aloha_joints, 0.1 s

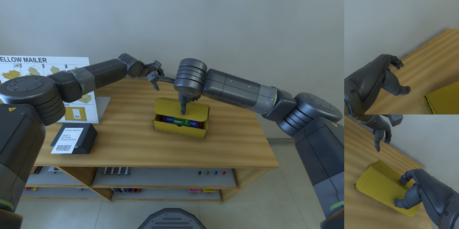R joints 78 23 -73 107 44 -104 85, 488 -49 166, -2 1 -100, 98 -21 -2, 55, tips 15 12 125, 24 82 126, 6 83 125, -10 41 64, -22 39 58. L joints 88 20 -99 55 85 -31 32, 703 64 113, 9 -31 -95, -96 22 -16, 64, tips 15 -7 124, 23 -86 125, 6 -86 125, -10 -40 66, -21 -39 59. Torso joints 302. Base. Head 0 47. Camera 90 1 570, 66 0 -75, 0 -100 0
[1.530, 0.347, -1.730, 0.965, 1.480, -0.535, 0.558, 0.67, 0.015, -0.007, 0.124, 0.023, -0.086, 0.125, 0.006, -0.086, 0.125, -0.010, -0.040, 0.066, -0.021, -0.039, 0.059, 1.360, 0.395, -1.280, 1.873, 0.761, -1.809, 1.481, 0.58, 0.015, 0.012, 0.125, 0.024, 0.082, 0.126, 0.006, 0.083, 0.125, -0.010, 0.041, 0.064, -0.022, 0.039, 0.058, 0.302, 0.000, 0.000, 0.000, 0.000, 0.820]

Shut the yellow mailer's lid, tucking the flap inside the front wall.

[1.500, 0.192, -1.741, 0.829, 1.465, -0.568, 0.602, 0.67, 0.015, -0.007, 0.124, 0.023, -0.086, 0.125, 0.006, -0.086, 0.125, -0.010, -0.040, 0.065, -0.021, -0.039, 0.059, 1.357, 0.393, -1.293, 1.884, 0.739, -1.812, 1.491, 0.58, 0.015, 0.012, 0.125, 0.024, 0.082, 0.126, 0.006, 0.082, 0.125, -0.010, 0.041, 0.065, -0.022, 0.039, 0.058, 0.303, 0.000, 0.000, 0.000, 0.000, 0.819]
